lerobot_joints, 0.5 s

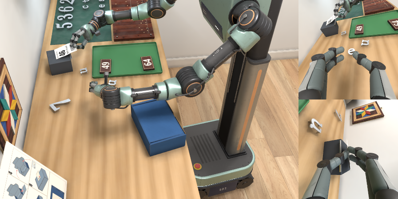R joints 35 25 42 104 -61 -87, 718 -319 928, 71 68 -18, 24 1 97, 0, tips 0 -6 145, 12 6 146, -12 8 146. L joints 42 1 53 62 -88 -12, 645 38 940, 9 -88 -47, -96 5 -27, 20, tips 0 19 146, 12 -18 146, -12 -18 146. Torso joints 728. Base. Camera 741 1198 1957, -19 -69 -69, -96 27 0
{"right_j1.pos": 34.8, "right_j2.pos": 24.6, "right_j3.pos": 42.2, "right_j4.pos": 103.6, "right_j5.pos": -60.7, "right_j6.pos": -86.6, "right_grip.pos": 0, "right_thumb_x.pos": 0.0, "right_thumb_y.pos": -6.4, "right_thumb_z.pos": 144.7, "right_index_x.pos": 11.5, "right_index_y.pos": 5.6, "right_index_z.pos": 146.3, "right_middle_x.pos": -11.5, "right_middle_y.pos": 8.1, "right_middle_z.pos": 146.0, "left_j1.pos": 41.6, "left_j2.pos": 0.7, "left_j3.pos": 53.1, "left_j4.pos": 62.1, "left_j5.pos": -87.6, "left_j6.pos": -11.7, "left_grip.pos": 16, "left_thumb_x.pos": 0.0, "left_thumb_y.pos": 19.2, "left_thumb_z.pos": 145.6, "left_index_x.pos": 11.5, "left_index_y.pos": -17.7, "left_index_z.pos": 146.4, "left_middle_x.pos": -11.5, "left_middle_y.pos": -18.0, "left_middle_z.pos": 146.5, "t1.pos": 727.6, "forward.pos": 0.0, "left.pos": 0.0, "turn_left.pos": 0.0}

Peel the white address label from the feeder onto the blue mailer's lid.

{"right_j1.pos": 27.4, "right_j2.pos": 31.2, "right_j3.pos": 64.1, "right_j4.pos": 102.0, "right_j5.pos": -58.5, "right_j6.pos": -68.8, "right_grip.pos": 0, "right_thumb_x.pos": 0.0, "right_thumb_y.pos": -0.4, "right_thumb_z.pos": 142.7, "right_index_x.pos": 11.5, "right_index_y.pos": 0.6, "right_index_z.pos": 144.3, "right_middle_x.pos": -11.5, "right_middle_y.pos": 5.2, "right_middle_z.pos": 145.0, "left_j1.pos": 41.7, "left_j2.pos": 0.7, "left_j3.pos": 53.0, "left_j4.pos": 62.1, "left_j5.pos": -87.6, "left_j6.pos": -11.8, "left_grip.pos": 16, "left_thumb_x.pos": 0.0, "left_thumb_y.pos": 19.5, "left_thumb_z.pos": 145.7, "left_index_x.pos": 11.5, "left_index_y.pos": -18.1, "left_index_z.pos": 146.5, "left_middle_x.pos": -11.5, "left_middle_y.pos": -18.3, "left_middle_z.pos": 146.6, "t1.pos": 727.6, "forward.pos": -0.1, "left.pos": 0.1, "turn_left.pos": 0.0}
